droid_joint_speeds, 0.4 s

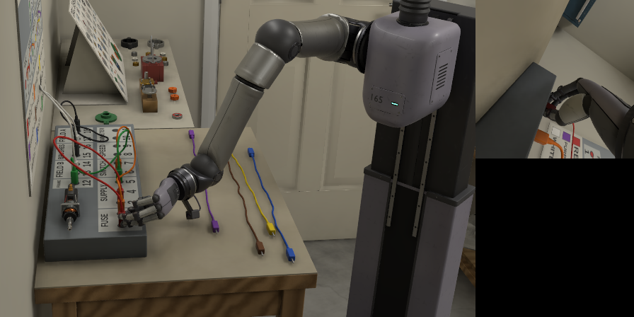R joints 107 -5 -11 83 3 58 -61, 685 -222 948, 74 -61 -29, 66 73 17, 10, tips 10 27 104, 20 48 106, 5 51 105, -9 36 47. Torso joints 817. Base. Camera 1588 753 1700, -71 -56 -42, -64 77 5

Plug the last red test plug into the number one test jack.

[0.00, 0.00, 0.00, 0.01, 0.00, 0.00, 0.00, 0.69, 0.004, -0.020, 0.000, 0.002, 0.025, -0.002, 0.001, 0.023, 0.000, -0.001, -0.004, 0.013, 0.000, 0.000, 0.000, 0.000]
